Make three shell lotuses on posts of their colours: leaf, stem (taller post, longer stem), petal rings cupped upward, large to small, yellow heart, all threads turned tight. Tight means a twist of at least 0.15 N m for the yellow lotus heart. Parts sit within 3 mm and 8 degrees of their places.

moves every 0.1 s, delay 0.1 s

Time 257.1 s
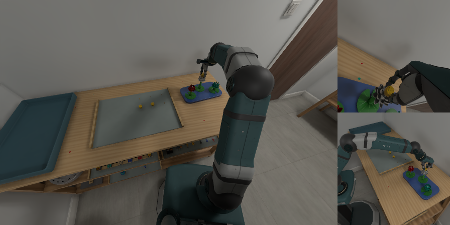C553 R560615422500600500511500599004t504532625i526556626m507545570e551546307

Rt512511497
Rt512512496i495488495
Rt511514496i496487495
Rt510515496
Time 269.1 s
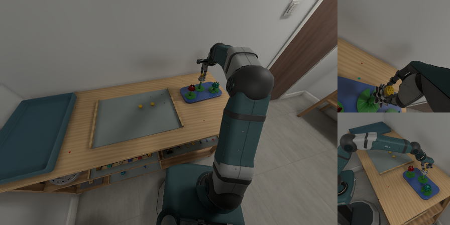C553 R560616422500600500511500599008t509529625i521559626m507545570e551546307

hold
Rt504499500i498501500
Rt502496500i500504500
Rt501495500i501505500
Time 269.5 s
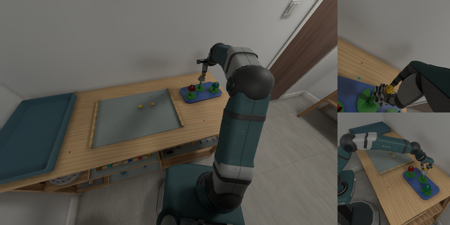C553 R560616422500600500511500599010t514527625i515560626m507545570e551546307

Rt497497500i504503500
Rt490501500i509499500
Rt486505500i512495500
Rt488507499i511493499
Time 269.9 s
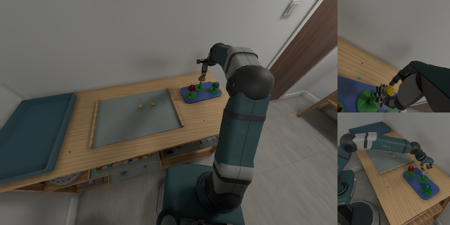C553 R560616422500600500511500599016t511523625i520564626m507545570e551546307

Rt496509499i505492499
Rt505511499i497489498
Rt510514499i492486496
Rt512508499
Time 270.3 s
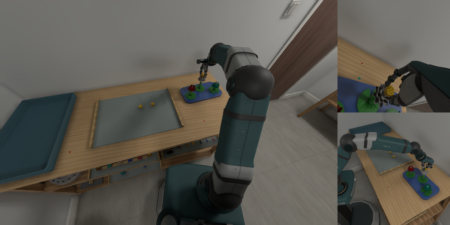C553 R560616422500600500511500599002t502533624i529555626m507545570e551546307

Ri494490496
Rt512508499i494490496
Rt512509498i494489495
Ri494489495
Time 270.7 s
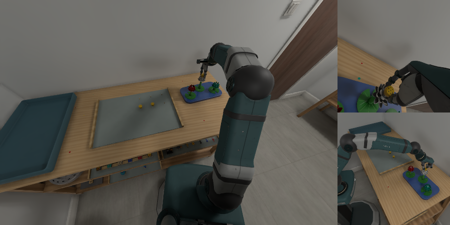C553 R560616422500600500511500599004t505531625i526556626m507545570e551546307

Rt512511497i494488495
Rt512512496
Rt512514496i496487495
hold
